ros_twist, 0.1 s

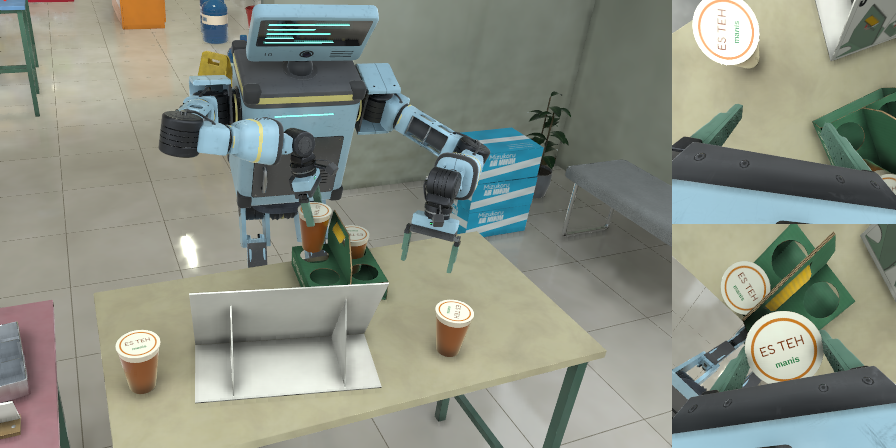R 329 -10 198, 12 23 -97, 88 -48 0, 89. L 573 222 168, 20 -17 -97, -63 -78 1, 110. Base. Camera 1835 -454 1073, -82 28 -50, 29 96 6

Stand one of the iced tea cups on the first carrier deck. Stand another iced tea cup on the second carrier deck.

right_twist: {linear: {x: 0.000, y: 0.000, z: 0.000}, angular: {x: 0.00, y: 0.00, z: 0.00}}
right_gripper: {position: 0.078}
left_twist: {linear: {x: 0.183, y: 0.085, z: 0.001}, angular: {x: -0.01, y: -0.02, z: 0.25}}
left_gripper: {position: 0.110}
cmd_vel: {linear: {x: 0.000, y: 0.000}, angular: {z: 0.00}}
